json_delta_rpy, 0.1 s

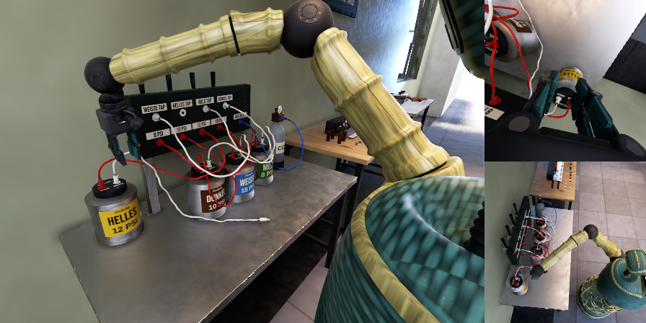R 804 143 379, 21 -10 -97, -12 98 -13, 32. Base. Camera 81 315 638, 69 -61 -39, -66 -75 0

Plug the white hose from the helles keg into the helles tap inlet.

{"arm": {"position": {"x": -28.5, "y": -3.3, "z": 0.9}, "rotation": {"roll": -2.7, "pitch": 1.1, "yaw": 3.9}}}
